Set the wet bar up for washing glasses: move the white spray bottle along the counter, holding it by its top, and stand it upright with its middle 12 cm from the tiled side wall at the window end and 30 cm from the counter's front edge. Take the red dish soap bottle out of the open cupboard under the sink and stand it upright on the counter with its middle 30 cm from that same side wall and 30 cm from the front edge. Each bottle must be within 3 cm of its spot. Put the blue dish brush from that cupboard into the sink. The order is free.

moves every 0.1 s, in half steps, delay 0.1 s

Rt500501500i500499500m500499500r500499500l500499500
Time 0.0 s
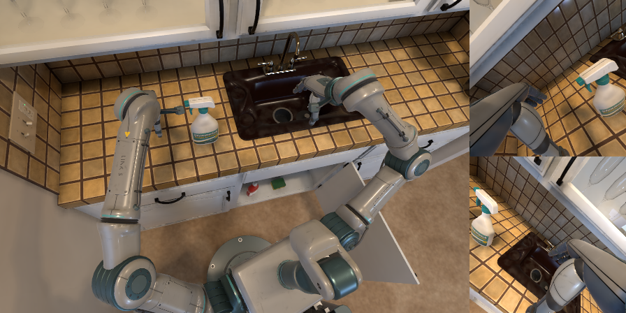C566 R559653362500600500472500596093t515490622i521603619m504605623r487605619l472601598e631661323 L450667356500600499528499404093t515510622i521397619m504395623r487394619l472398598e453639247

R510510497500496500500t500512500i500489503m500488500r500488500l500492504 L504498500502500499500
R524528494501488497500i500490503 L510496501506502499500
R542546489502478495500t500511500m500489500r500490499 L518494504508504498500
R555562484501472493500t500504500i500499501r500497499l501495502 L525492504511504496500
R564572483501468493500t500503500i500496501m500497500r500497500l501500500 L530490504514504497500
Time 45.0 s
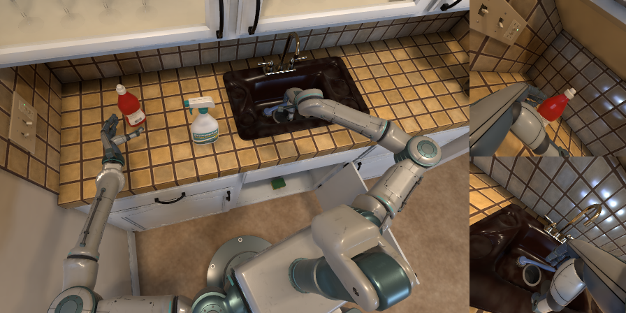C566 R565711399504600503495498600065t515508622i521587623m504588623r488588620l472589604e639660327 L418696367549517585587489452093t515510622i521397619m504395623r487394619l471398598e422666230

L581442531506536506500
L609426532506548511500
L626416522506554515500
L630416508505556518500e503494530
L617428497503552519500e504500532
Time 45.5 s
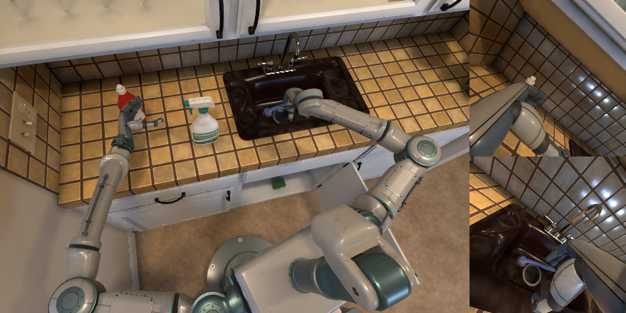C566 R565711399504600503495498600065t515508622i521587623m504588623r488588620l472589604e639660327 L446678372577519561562499421093t515510622i521397619m504395623r487394619l471398598e423664238

L593444490501544518500e505496529
L564462488499530514500e503494519
L536478491500518509500e502500512
L514492497
L502498499500502500500
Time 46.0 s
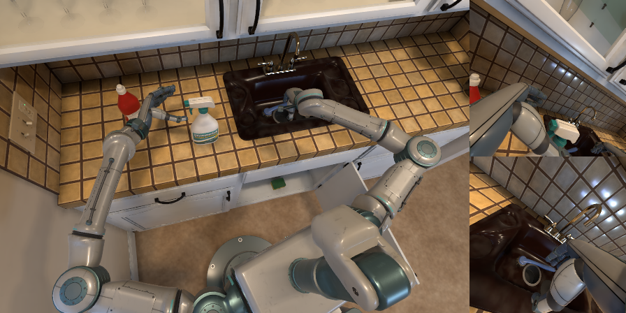C566 R565711399504600503495498600065t515508622i521587623m504588623r488588620l472589604e639661327 L466667369589529536535506407093t515510622i521397619m504395623r487394619l471398598e423664243

hold
L500500500
L503502501500502500500t500495500i500504502m500505500r500505500l500503502
L515504506496508502500
L526508511493514504500t500495500m500505500r500505500l500503502
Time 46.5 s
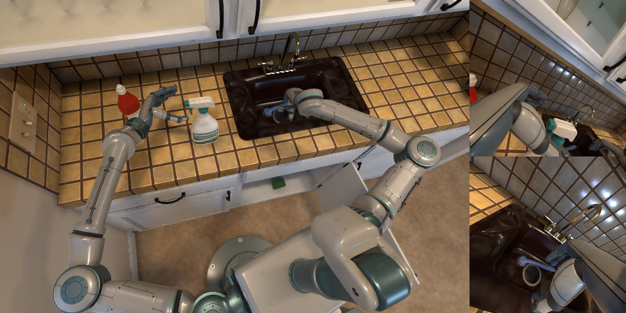C566 R565711399504600503495498600065t515508622i521587623m504588623r488588620l472589604e639661327 L466667369589530534534506406093t515507622i521399620m504397623r487397620l471400599e423664243

L536510516493518504500t500495500i500503501m500505500r500505500l501504502
L544514517493520504500t500495500i500504501m500505500r500505500
L547518515493516504500i500502500m500501500l500503501
L545520512495510503500t501482501i500509502m500505501
L539516508t500495500i500500501m500502500
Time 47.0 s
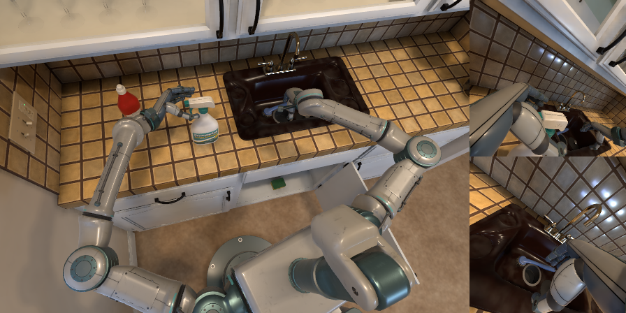C566 R565711399504600503495498600065t515508622i521587623m504588623r488588620l472589604e639661327 L478671372592535517518500402081t515500622i521404621m504403623r487405619l472405602e426663253

L531514506t500503500i500500501m500501500l501501501
L518510504l501502501
Ll501501501
Ll500499500
hold
Lt501494500i500507501m500507500
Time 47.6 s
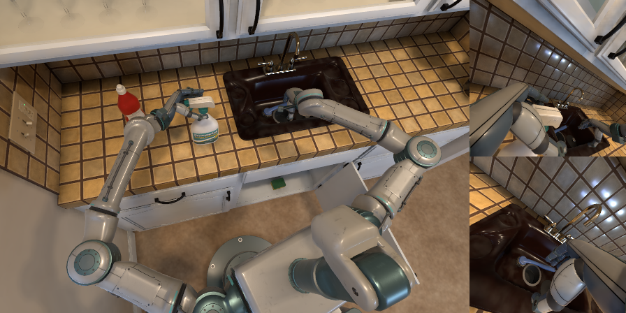C566 R565711399504600503495498600065t515508622i521587623m504588623r488588620l472589604e639661327 L483673374592535517518500402080t515500622i521406622m504405623r487405619l472406602e427663256

Lt502484501i500516502m500516500
Lt504467501i502511502m499509503
Lt504463497i502518500m500518497
Lt504466494i501518499m500518496
Lt503478494i499518498m501518496
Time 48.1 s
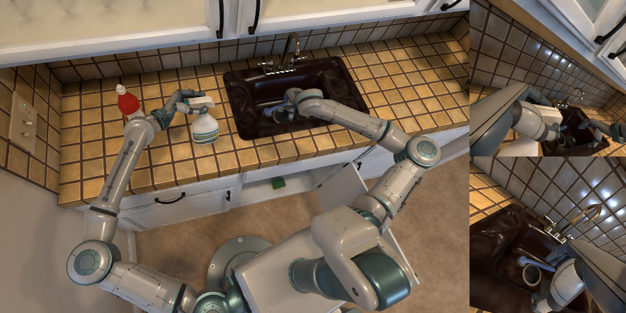C566 R565711399504600503495498600065t515508622i521587623m504588623r488588620l472589604e639661327 L483673374592535517518500402020t519462622i523427624m503427622r487405619l472406602e427663256

Lt503482493i498518496m501516494
Lt502476491m501517494
L502500499t502470487
Lt501465485i499515497m501513495
Lt500464484
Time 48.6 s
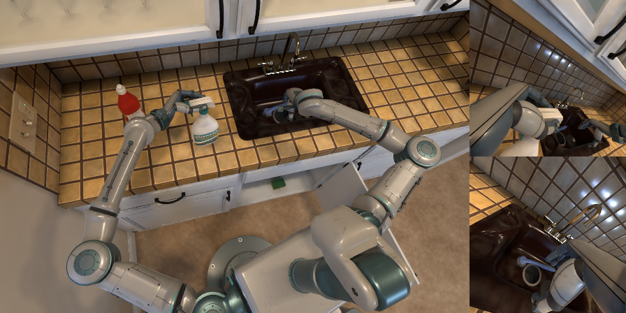C566 R565711399504600503495498600065t515508622i521587623m504588623r488588620l472589604e639661327 L483673373592535517518500402018t520463624i522430623m504431621r487405619l472406602e427663256

Li499516497
hold
L500496500
L495478498500498500500
L485458497500494500500
L454454487502484499500e490482469
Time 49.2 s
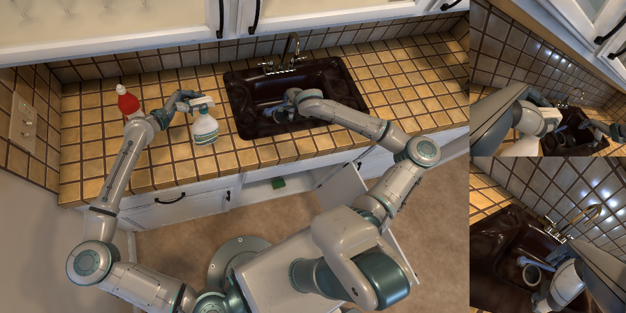C566 R565711399504600503495498600065t515508622i521587623m504588623r488588620l472589604e639661327 L483673373592535517518500402018t519461625i522428624m504429622r487405619l472406602e427662255

L422466474502474499500e483490443
L402480467502468499500
L395488466500466500500
L397496470500466500500
L400494471501466502500
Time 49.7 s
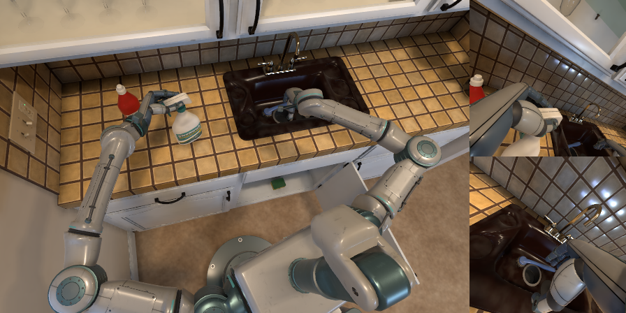C566 R565711399504600503495498600065t515508622i521587623m504588623r488588620l472589604e639660327 L459666368584535541544500410018t518461625i522428624m504429622r487405619l472406602e423657238

L401496470501466502500
L401494470502466499500
L402496472502466499500
L400494475500464500500e503492464
L400496480500464500500
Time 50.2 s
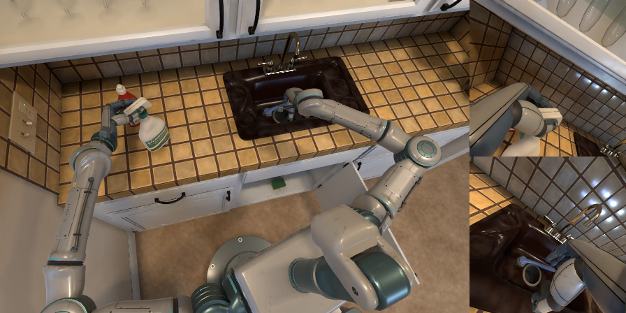C566 R565711399504600503495498600065t515508622i521587623m504588623r488588620l472589604e639660327 L433666362569535564568500427018t517461625i522428623m504429622r487405619l472406602e423655227

L398496485500462500500
L400494493500462500500
L403494503502464499500
L407496517502462499500e501484531
L409496530499462498500e501490547
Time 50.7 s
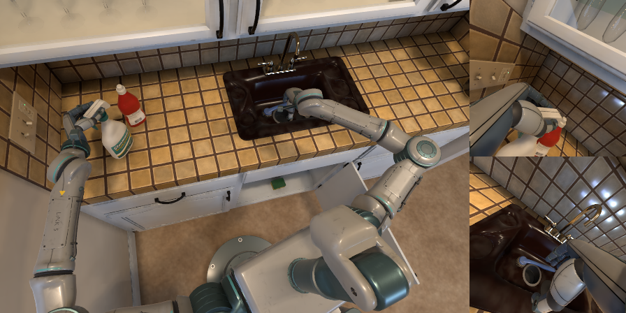C566 R565711399504600503495498600065t515508622i521587623m504588623r488588620l472589604e639660327 L404666360543534583589499454018t517461625i522428623m504429622r487405619l472406602e424650224

L410494545499462498500
L419494556501464497500
L426496564500464496500
L433498564500466496500
L447506557499472498500
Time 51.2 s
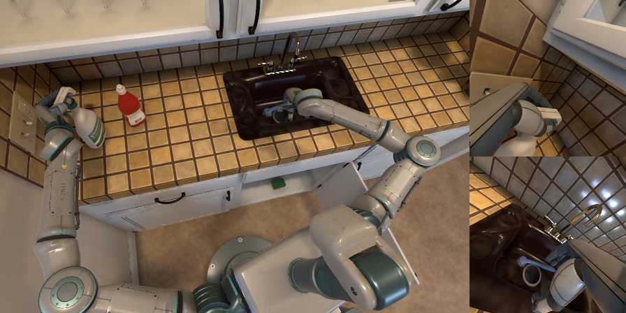C566 R565711399504600503495498600065t515508622i521587623m504588623r488588620l472589604e639660327 L378667375512535593599495489018t516461625i522428623m504428622r487405619l472406602e428648249

L461520544499478498500
L480526522500486500500
L494524506
L501512497
hold
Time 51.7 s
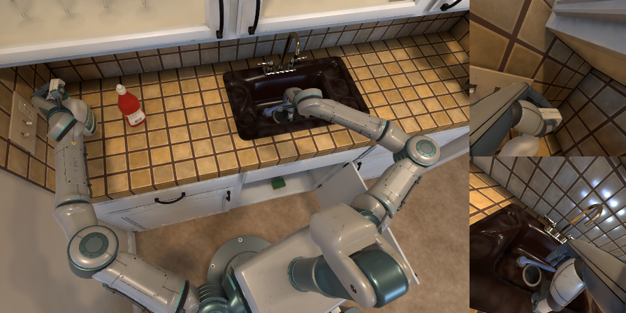C566 R565711400504600502495498600065t515508622i521587623m504588623r488588620l472589604e639660327 L369672383500535594600494502018t516461625i522428623m504428622r487405619l472406602e431651260

hold
L501502502
hold
hold
L502504499t502474489i499513498m500512496
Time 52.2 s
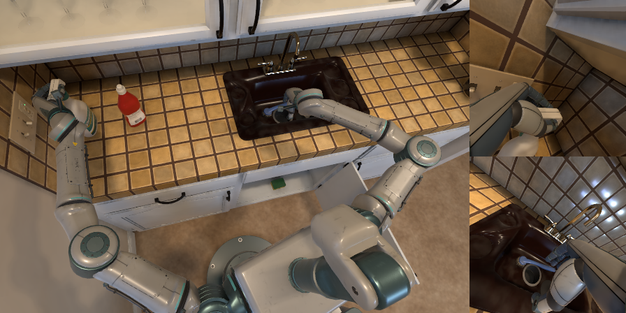C566 R565711399504600502495498600065t515508622i521587623m504588623r488588620l472589604e639660327 L370673383500534594600494502018t516461625i523428624m504428622r487405619l472406602e431651260

L502504499t501491497i500504500m500504499
Lt500501500i500499500m500499500r500499500l500499500
Lt500503500i500497500m500497500r500496500l500497499
Lt499505500i500495500m500495500r500495500l500496498
Lt499525497i499486499m500484500r500494501l500494497
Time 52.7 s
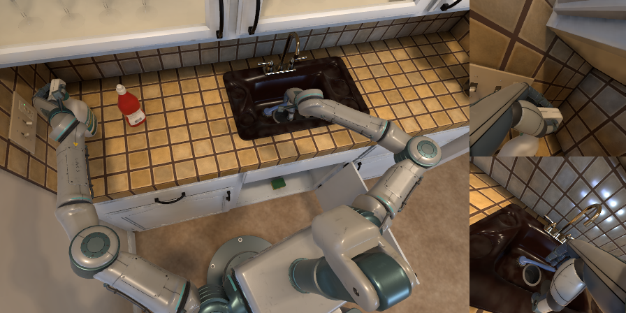C566 R565711399504600503495498600065t515508622i521587623m504588623r488588620l472589604e639660327 L370673383500535594600495502023t517464625i523426624m504426622r487403619l472405602e431651260

Lt499530497i499480498m500475500
Lt499523497i499485498m500481500
Li499496500m500493500r500497499
Lt499502500i499505501m500504500
Lm500508500
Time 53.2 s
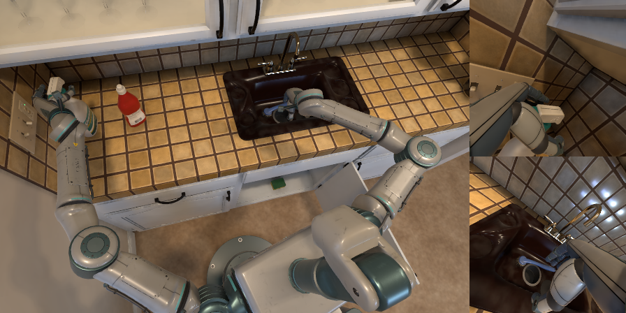C566 R565711399504600503495498600065t515508622i521587623m504588623r488588620l472589604e639660327 L370673383500535594600494502073t515492622i522407622m504402623r487397620l472399599e431651260

Lm500509500
Lr500502500l500501501
Ll500503502
Lr500505500l500505503
Lr500507500l500506503
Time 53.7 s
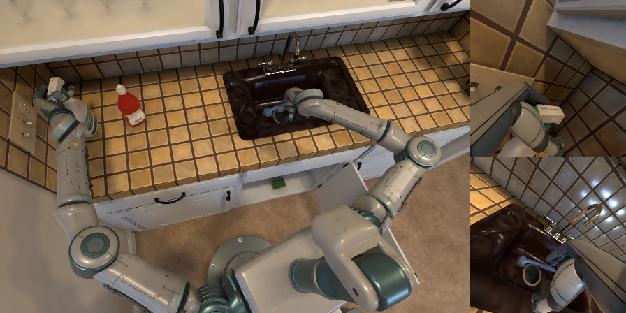C566 R565711399504600503495498600065t515508622i521587623m504588623r488588620l472589604e639660327 L370673383500535594600494502065t515492622i521412623m504412623r487397619l472401600e431651260

Lr500511500l500507503
Ll500507503
Lr500508500l500505502
hold
hold
